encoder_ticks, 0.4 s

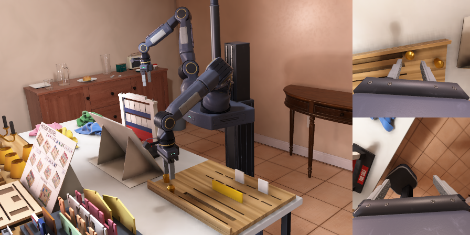R joints 4 -6 -30 120 -24 56 10, 269 -410 298, 0 0 -100, -52 -85 0, 110. L joints 58 54 36 69 127 -61 -8, 472 542 107, -1 0 -100, 5 -100 0, 46. Torso joints 587. Base. Camera 865 1778 737, -32 -90 -29, -93 35 -7
2088,1984,1709,3408,1780,2686,2160,110,2709,2666,2462,2830,3492,1351,1951,46,587,0,0,2048

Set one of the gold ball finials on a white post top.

2088,1984,1709,3409,1780,2686,2160,110,2710,2705,2450,2816,3474,1382,1944,46,587,0,0,2048
